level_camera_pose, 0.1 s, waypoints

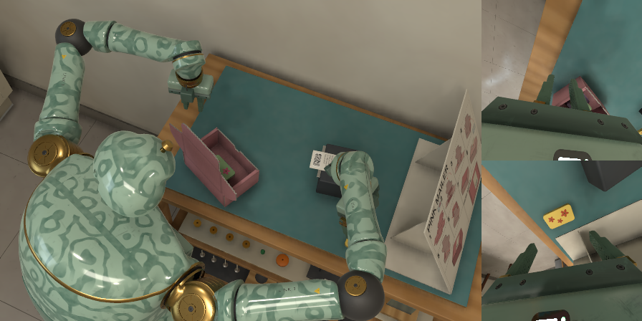R 315 1229 525, 29 94 -16, 61 -6 79, 102. L -115 1224 857, 1 100 0, 98 -1 -21, 30. Base. Camera 1358, 1 87 49, 100 -1 0
R579807381529594484561494579102 L471806464501600500598499479030 B500500500

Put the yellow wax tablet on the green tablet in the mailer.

R581818380533593483546500589102 B500500499
